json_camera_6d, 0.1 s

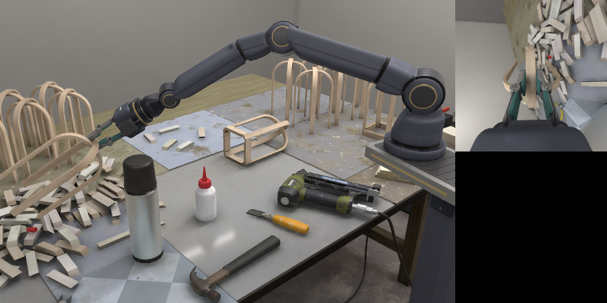R -333 -25 1175, -85 49 21, 52 71 47, 17. Camera 736, -1 -90 -44
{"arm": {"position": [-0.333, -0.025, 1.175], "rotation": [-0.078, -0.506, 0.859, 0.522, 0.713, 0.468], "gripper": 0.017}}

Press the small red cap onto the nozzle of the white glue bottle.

{"arm": {"position": [-0.348, -0.011, 1.166], "rotation": [-0.077, -0.510, 0.857, 0.518, 0.714, 0.471], "gripper": 0.000}}
